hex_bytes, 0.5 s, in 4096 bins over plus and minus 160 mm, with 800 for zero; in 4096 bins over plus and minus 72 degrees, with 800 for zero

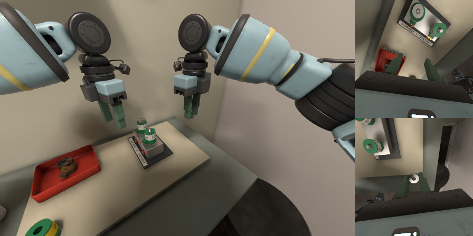R 45 181 340, 0 100 -1, 71 0 70, 25. L -187 185 300, 0 100 0, 83 0 -56, 58. Base. Camera 364, 0 51 86, 100 0 0

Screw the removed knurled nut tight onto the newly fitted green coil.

BC33CD8588007FE728DCA3784D47E780080080078B800800800
